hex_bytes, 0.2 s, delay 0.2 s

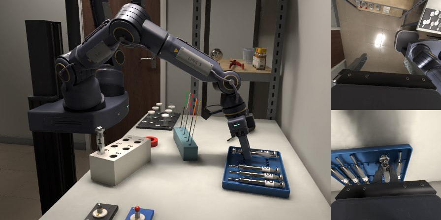R 247 332 779, 32 94 -10, 28 0 96, 18. L -148 -94 1664, 0 100 0, -13 0 -99, 110. Base. Camera 362, 0 25 97, 100 0 0

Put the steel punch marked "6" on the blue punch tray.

7FA800801800800800FFF7FA8007FF800800800000800800800
